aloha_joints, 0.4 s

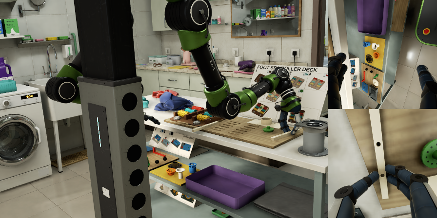R joints 4 19 87 -41 -105 -96, 564 -322 30, 0 1 -100, 16 99 1, 12, tips 0 -14 146, 12 13 147, -12 16 148. L joints 0 -54 141 0 -95 0, 200 221 7, 53 0 -85, -85 0 -53, 126, tips 0 75 145, 12 -74 147, -12 -74 147. Torso joints 619. Base. Camera -765 -1073 509, 62 75 -24, 76 -65 -7
[-0.006, -0.937, 2.459, 0.001, -1.657, 0.003, 1.00, 0.000, 0.075, 0.145, 0.012, -0.074, 0.147, -0.012, -0.074, 0.147, 0.067, 0.324, 1.519, -0.719, -1.837, -1.676, 0.09, 0.000, -0.014, 0.146, 0.012, 0.013, 0.147, -0.012, 0.016, 0.148, 0.619, 0.000, 0.000, 0.000]

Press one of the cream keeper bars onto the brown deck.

[-0.002, -0.938, 2.460, 0.001, -1.657, 0.000, 1.00, 0.000, 0.075, 0.145, 0.012, -0.074, 0.147, -0.012, -0.074, 0.147, 0.064, 0.339, 1.566, -0.737, -1.888, -1.718, 0.07, 0.000, -0.015, 0.146, 0.012, 0.013, 0.146, -0.012, 0.006, 0.147, 0.618, 0.000, 0.000, 0.000]
